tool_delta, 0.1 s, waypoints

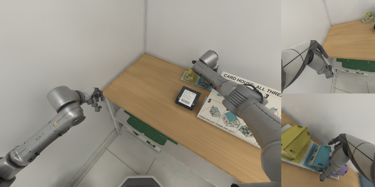R 484 643 664, 20 97 -16, 64 -1 77, 79, tips 8 -14 131, 25 115 134, 7 47 80, -11 43 71. L -205 562 376, 26 97 0, -4 1 -100, 17, tips 16 -28 123, 17 -74 123, 7 -47 80, -11 -43 72. Base. Head -1 51. Camera 1517, 0 78 62, 100 0 0

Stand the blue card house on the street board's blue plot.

R501471437500500500499t500500500i500500500m500500500r500500500 L500500499499501500501t500500500i500500500m500500500r500500499 B500500500 E502500
